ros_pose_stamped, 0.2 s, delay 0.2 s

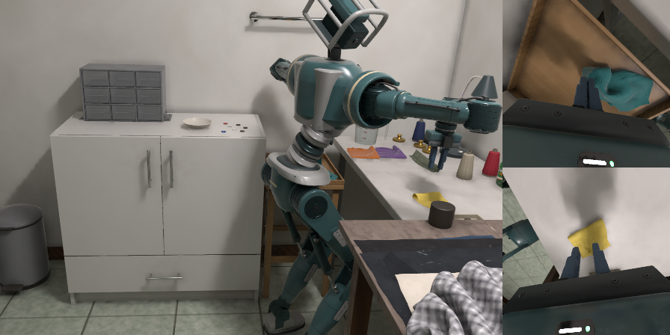R 332 -239 885, -6 2 -100, 95 -30 -7, 24. L 265 444 715, 1 27 -96, 14 -95 -26, 1. Base. Camera -842 -1400 1416, 36 87 -35, 93 -37 4
right_pose: {position: {x: 0.3316, y: -0.2391, z: 0.8845}, orientation: {x: -0.806, y: -0.591, z: 0.021, w: 0.025}}
right_gripper: {position: 0.0237}
left_pose: {position: {x: 0.2651, y: 0.4438, z: 0.7147}, orientation: {x: -0.988, y: -0.070, z: -0.017, w: 0.134}}
left_gripper: {position: 0.0015}
base: {forward: 0.0000, left: 0.0000, turn_left: 0.000}

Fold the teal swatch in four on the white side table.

right_pose: {position: {x: 0.3315, y: -0.2390, z: 0.8848}, orientation: {x: -0.806, y: -0.591, z: 0.022, w: 0.025}}
left_pose: {position: {x: 0.2544, y: 0.4651, z: 0.7574}, orientation: {x: -0.980, y: -0.173, z: -0.017, w: 0.095}}
left_gripper: {position: 0.0000}
base: {forward: -0.0001, left: 0.0000, turn_left: 0.000}
